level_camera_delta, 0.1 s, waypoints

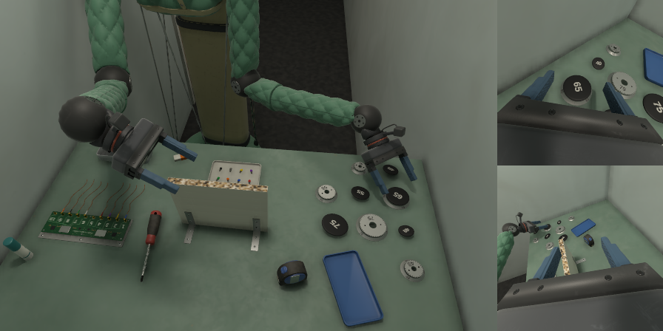R -159 512 407, 84 46 -28, -31 -1 -95, 76. L 395 786 556, 38 49 -79, -90 0 -44, 93. Camera 843, -4 78 63, 100 5 0

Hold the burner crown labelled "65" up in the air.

R499500500499500499500 L500500500499501499500
